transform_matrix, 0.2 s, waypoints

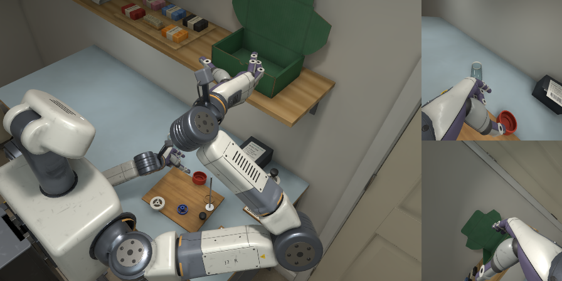R 453 -140 715, 63 78 0, 78 -63 -2, 96, tips 15 -12 123, 21 106 124, 4 106 125, -13 107 122, -28 104 102. L 518 87 92, 54 -48 -68, -53 -83 17, 54, tips 15 0 124, 15 -93 125, 6 -44 74, -10 -40 66, -21 -39 60. Camera -70 -534 1160, 52 43 -74, 67 -74 3
right matrix: 0.019 0.778 0.628 0.453 -0.011 -0.628 0.778 -0.140 1.000 -0.022 -0.003 0.715; gripper: 0.096; thumb: 0.015 -0.012 0.123; index: 0.021 0.106 0.124; middle: 0.004 0.106 0.125; ring: -0.013 0.107 0.122; little: -0.028 0.104 0.102
left matrix: 0.653 -0.527 0.545 0.518 -0.268 -0.833 -0.484 0.087 0.709 0.170 -0.685 0.092; gripper: 0.054; thumb: 0.015 0.000 0.124; index: 0.015 -0.093 0.125; middle: 0.006 -0.044 0.074; ring: -0.010 -0.040 0.066; little: -0.021 -0.039 0.060

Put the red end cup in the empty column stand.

right matrix: 0.019 0.778 0.628 0.453 -0.011 -0.627 0.779 -0.139 1.000 -0.022 -0.004 0.715
left matrix: 0.691 -0.483 0.538 0.499 -0.258 -0.860 -0.441 0.072 0.676 0.166 -0.718 0.073; thumb: 0.014 0.001 0.124; index: 0.015 -0.094 0.125
